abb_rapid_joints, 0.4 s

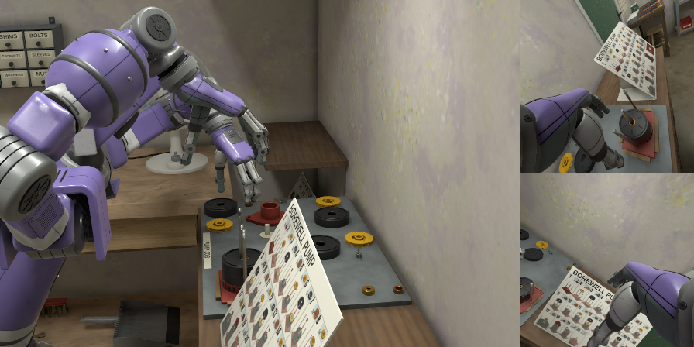R joints 36 122 51 113 117 -89 46, 378 -242 393, 0 0 -100, 100 0 0, 96, tips 15 -12 123, 21 106 124, 4 106 125, -13 107 122. L joints 136 56 -72 131 96 -73 28, 412 81 207, 1 0 -100, -63 78 0, 78, tips 15 0 124, 24 -94 125, 6 -94 126, -10 -40 66. Torso joints 298. Base. Camera 344 -1233 707, 9 94 -33, 99 -10 -3
T_ROB_R: MoveAbsJ [35.9,122.0,50.6,113.3,117.4,-88.7,45.5], vmax, fine, tool0;
T_ROB_R: g_MoveTo 96.0;
T_ROB_R: Set_thumb [14.9,-12.0,123.1];
T_ROB_R: Set_index [21.1,105.6,124.2];
T_ROB_R: Set_middle [3.9,106.3,125.3];
T_ROB_R: Set_ring [-12.5,106.7,121.6];
T_ROB_L: MoveAbsJ [135.9,56.0,-72.1,130.9,95.7,-72.9,28.4], vmax, fine, tool0;
T_ROB_L: g_MoveTo 78.4;
T_ROB_L: Set_thumb [14.7,-0.3,124.3];
T_ROB_L: Set_index [23.5,-93.6,125.1];
T_ROB_L: Set_middle [6.3,-93.8,125.5];
T_ROB_L: Set_ring [-9.8,-40.3,65.9];
Set_torso [298.1];
Set_base [0.0,0.0,0.0];

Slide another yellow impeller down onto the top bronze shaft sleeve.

T_ROB_R: MoveAbsJ [35.8,122.0,50.6,113.4,117.3,-88.7,45.5], vmax, fine, tool0;
T_ROB_L: MoveAbsJ [129.2,75.1,-71.3,130.9,106.9,-69.7,-0.5], vmax, fine, tool0;
T_ROB_L: g_MoveTo 78.9;
T_ROB_L: Set_thumb [15.2,0.2,125.1];
T_ROB_L: Set_index [23.4,-93.8,125.9];
T_ROB_L: Set_middle [6.2,-93.1,125.3];
T_ROB_L: Set_ring [-9.7,-40.3,66.0];
